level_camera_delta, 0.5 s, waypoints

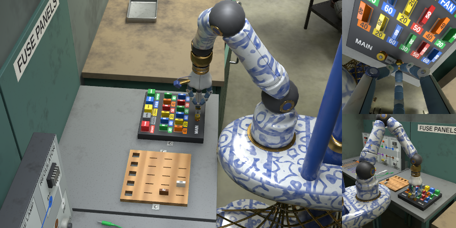R 114 1142 1311, 0 100 -1, 10 1 100, 7, tips 0 -11 147, 10 6 147, -10 5 146. Base. Camera 1212, 1 68 74, 100 -1 0

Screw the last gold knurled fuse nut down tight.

R500499500499372501501t500500500i500500500m500500500 B500500500
